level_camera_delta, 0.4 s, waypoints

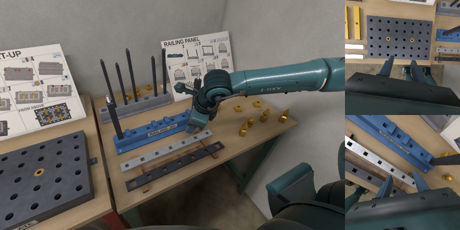R 66 391 405, -19 92 35, 29 -28 91, 54. L -404 194 114, -10 94 32, 96 0 29, 45. Base. Head -27 41. Camera 507, 0 66 75, 100 0 0

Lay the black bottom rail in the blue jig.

R474532441481451478500
